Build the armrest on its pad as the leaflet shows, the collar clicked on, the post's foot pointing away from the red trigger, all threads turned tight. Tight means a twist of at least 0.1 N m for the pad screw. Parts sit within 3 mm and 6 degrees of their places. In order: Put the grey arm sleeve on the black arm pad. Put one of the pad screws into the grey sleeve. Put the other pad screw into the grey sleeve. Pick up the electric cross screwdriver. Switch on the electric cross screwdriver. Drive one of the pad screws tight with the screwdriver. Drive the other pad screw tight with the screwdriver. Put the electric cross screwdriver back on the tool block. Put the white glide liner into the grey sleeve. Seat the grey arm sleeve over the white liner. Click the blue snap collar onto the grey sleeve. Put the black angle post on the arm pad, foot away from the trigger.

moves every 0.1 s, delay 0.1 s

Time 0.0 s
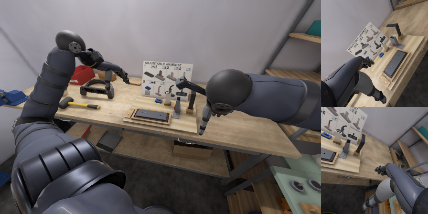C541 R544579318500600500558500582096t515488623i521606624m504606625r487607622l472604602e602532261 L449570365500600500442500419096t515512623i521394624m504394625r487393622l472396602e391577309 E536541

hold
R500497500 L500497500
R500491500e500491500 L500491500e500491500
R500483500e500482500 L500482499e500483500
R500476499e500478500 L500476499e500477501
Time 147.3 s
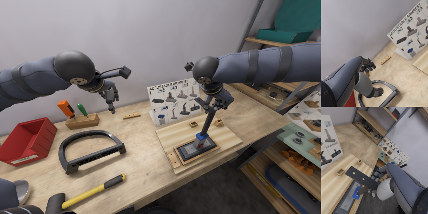C542 R555581337501600500592498540024t514525624i524564625m507564625r490543556l478542550e598515286 L452575337500600500519500402064t515493624i521414626m504414625r487413622l472411609e381545290 E507541

R500502499
R500502499
R500502499
R500502499
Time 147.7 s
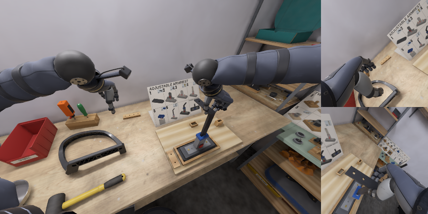C542 R555583337502600500592498540024t514525624i524564625m507564625r490543556l478542550e598515286 L452575337500600500519500402064t515493624i521414626m504414625r487413622l472411609e381545290 E507541

R500501499
R500500500
hold
hold
R500498499
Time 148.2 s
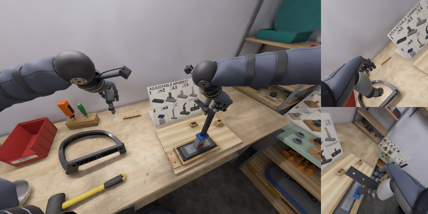C542 R555583337501600500592498540024t515525624i524564625m507564625r490543556l478542550e598516287 L452575337500600500519500402064t515493624i521414626m504414625r487413622l472411609e381545290 E507541

hold
R500499499
R501503499
R501508499501501500500
R501515499
R500521499
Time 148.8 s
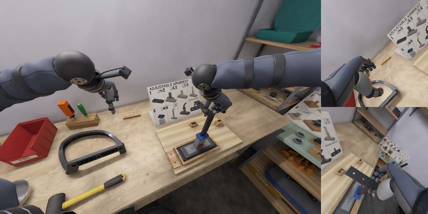C542 R556588336501600501592498539024t515525624i524564625m507564625r490543556l478542550e599518288 L452575337500600500519500402064t515493624i521414626m504414625r487413622l472411609e381545290 E507541

R500525500t504528491e498509507
R500525500e497509507
R500525499e498511508
R500525499e498512508
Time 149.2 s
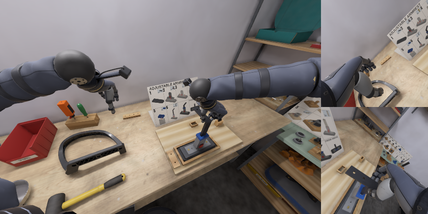C542 R556598336501600501592498539024t516525624i524564625m507564625r490543556l478542550e598521290 L452575337500600500519500402064t515493624i521414626m504414625r487413622l472411609e381545290 E507541

R500524499e497511507
R500520500e498510506
R500514500e498507505
R500508499
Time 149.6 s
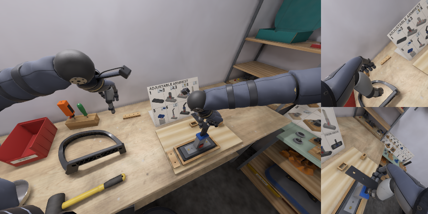C542 R556609336501600501592498539024t516525624i524564625m507564625r490543556l478542550e596527294 L452575337500600500519500402064t515493624i521414626m504414625r487413622l472411609e381545290 E507541

R500503499
hold
hold
hold
R500500500t501515496i499494498m499492497
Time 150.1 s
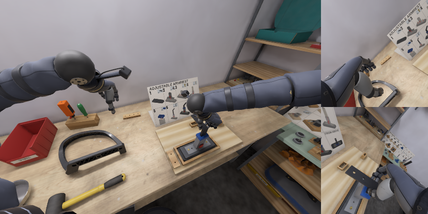C542 R556610337501600501592498539025t516525624i524565625m507564625r490543556l478542550e596527295 L452575337500600500519500402064t515493624i521414626m504414625r487413622l472411609e381545290 E507541

Rt500499500i500499500m500499500
Rt500498500i500501500m500501500
Rt500498500i500503500m500503500
Rt500498500i500504500m500504500
Rt500494500i500508500m500508500r500499502l500499501
